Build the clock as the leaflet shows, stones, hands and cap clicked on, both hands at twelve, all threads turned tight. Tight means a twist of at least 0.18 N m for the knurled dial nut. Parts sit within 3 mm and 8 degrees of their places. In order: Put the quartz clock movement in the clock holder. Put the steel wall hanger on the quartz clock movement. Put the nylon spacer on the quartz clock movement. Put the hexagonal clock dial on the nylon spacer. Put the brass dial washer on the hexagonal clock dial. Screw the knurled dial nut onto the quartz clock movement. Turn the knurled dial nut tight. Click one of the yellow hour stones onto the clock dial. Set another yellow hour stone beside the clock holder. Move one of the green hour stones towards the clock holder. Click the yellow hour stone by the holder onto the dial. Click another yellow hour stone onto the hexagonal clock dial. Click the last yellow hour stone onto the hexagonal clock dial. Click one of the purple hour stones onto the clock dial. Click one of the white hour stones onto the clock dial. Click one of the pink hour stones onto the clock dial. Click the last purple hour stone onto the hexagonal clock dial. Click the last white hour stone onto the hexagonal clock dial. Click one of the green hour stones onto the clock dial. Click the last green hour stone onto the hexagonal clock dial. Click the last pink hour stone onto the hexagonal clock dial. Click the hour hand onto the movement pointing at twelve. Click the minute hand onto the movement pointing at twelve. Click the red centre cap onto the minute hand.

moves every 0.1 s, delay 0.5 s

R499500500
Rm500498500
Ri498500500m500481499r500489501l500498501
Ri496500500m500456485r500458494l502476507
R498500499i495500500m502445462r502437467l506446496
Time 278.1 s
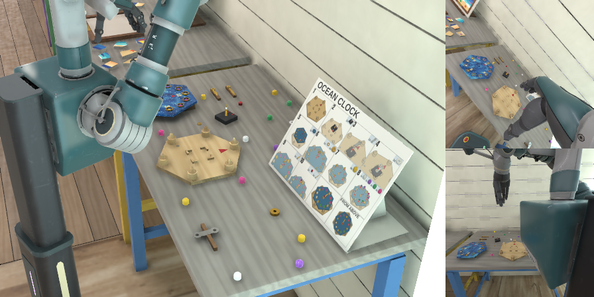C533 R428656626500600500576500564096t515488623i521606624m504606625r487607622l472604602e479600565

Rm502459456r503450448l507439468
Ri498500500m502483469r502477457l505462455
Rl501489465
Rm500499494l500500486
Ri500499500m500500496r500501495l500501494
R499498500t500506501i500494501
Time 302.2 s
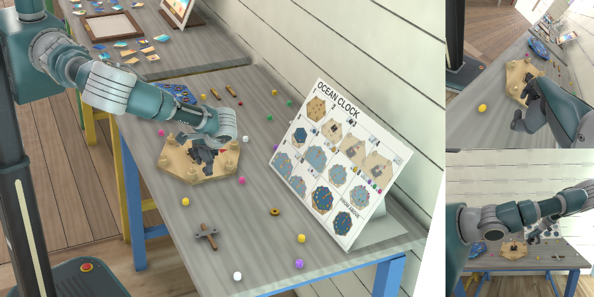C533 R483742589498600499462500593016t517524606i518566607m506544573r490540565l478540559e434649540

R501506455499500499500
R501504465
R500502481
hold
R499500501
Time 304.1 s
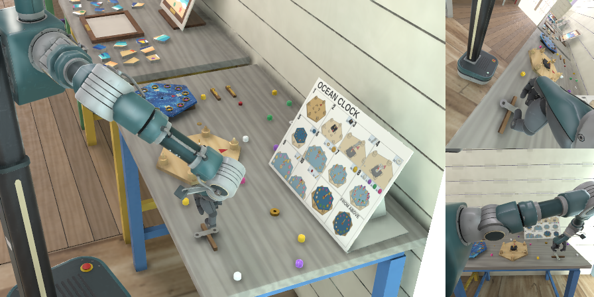C533 R486748549500600500462500593015t517526606i517568607m506543574r490540566l479539559e434652538

R502527504
R502522502
R500516501
R499512501
R498506501
R498502501
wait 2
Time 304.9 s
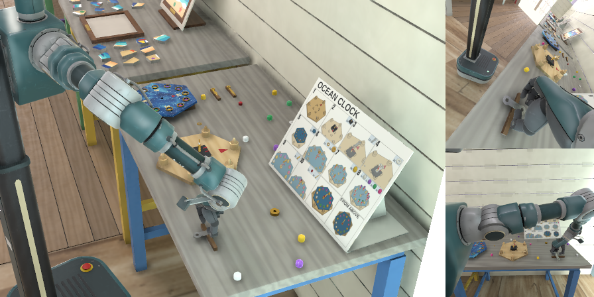C533 R487758550500600500462500593015t517526606i517568607m506543574r490540566l479539559e438658540

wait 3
R499500500t500505500i500496500
R499501500
Ri500496500
Ri500496501
Ri500496501
Rt501502501i501496501
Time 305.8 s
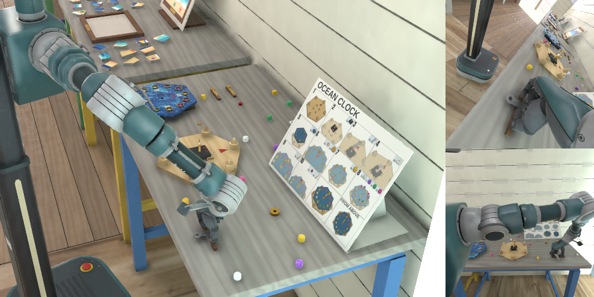C533 R487760550500600500462500593015t517526606i517568607m506543574r490540566l479539559e439659540

Rt501503500i501495500
Rt500503500i500495500
Rt500503500i500495501
Rt500500499i500499500
Rt501503498i501497498m500500498r500500498l500500498
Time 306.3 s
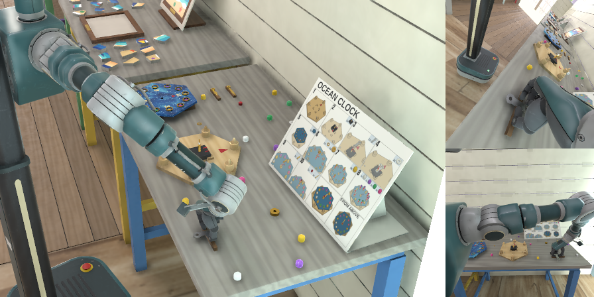C533 R487760550500600500462500593007t517531606i518562608m506543574r490540566l479539559e439659540

Rm500500497r500500497
Rt500504498i500496499m500500497l501500497
R499500501m500500497r500500497
R499495501m500500497r500500497l501500498
R500487502m500500497l500500498
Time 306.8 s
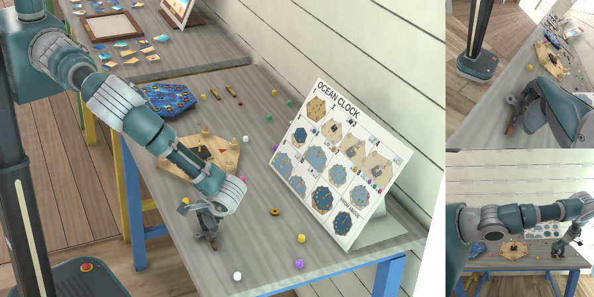C533 R487760550500600500462500593004t517532607i518559608m506543574r490540566l479539559e439660540

R499476506i501496498m500500497r499500497l500500498
R498469513
R498475529m500501498r500501498l500501498
R499485545501500500500
R500493555
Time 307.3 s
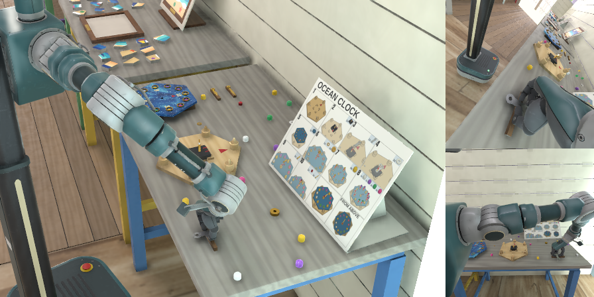C533 R487760550500600500462500593004t518533607i518559608m506543569r491540561l480539556e438658540

R500493556m500500499r499501499l500501499
R499494556
R498493556
R498493556501501500500
R499493556
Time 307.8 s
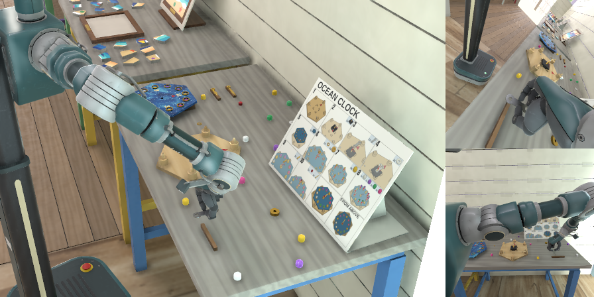C533 R486749566500600500462500592004t518533606i518559608m506544566r491541558l479540553e434652539

R499494556
R499494556
R498493556
R498493556
R498493556
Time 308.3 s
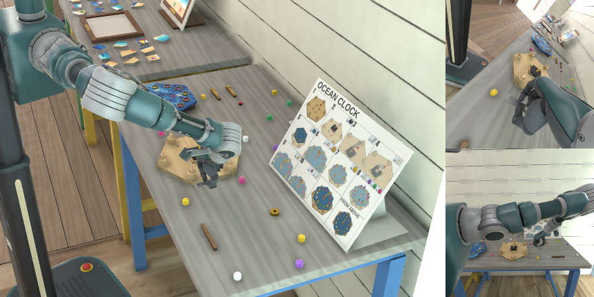C533 R486746591500600500462500593004t518533606i518559608m506544565r490542558l478541552e437655540

R498493556501501500500
R498494553
R498496547
R498503531t500503499i501495497r500501499
R498508516
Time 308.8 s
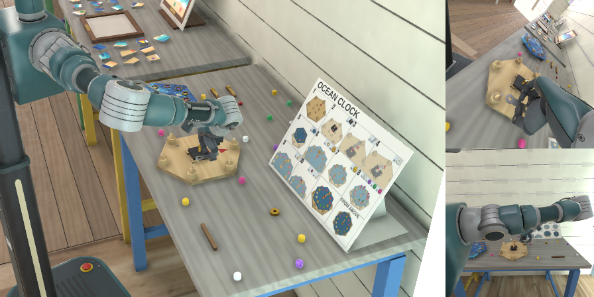C533 R485743618500600500462500593004t518533606i518559608m506544565r490542558l478541552e446666544

R498508505
hold
hold
hold
hold
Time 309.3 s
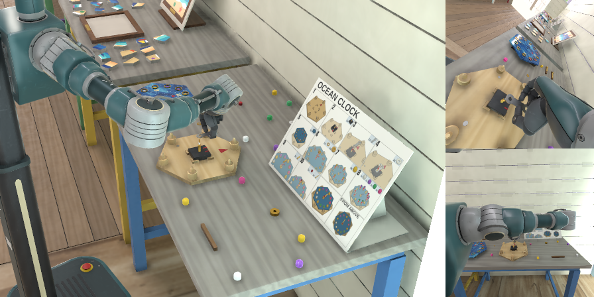C533 R485742640500600500463500593004t518533607i519559608m506544565r490542557l478541552e454679552

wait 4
R498500500
hold
hold
R499499500
hold
hold
R498499501496502500500
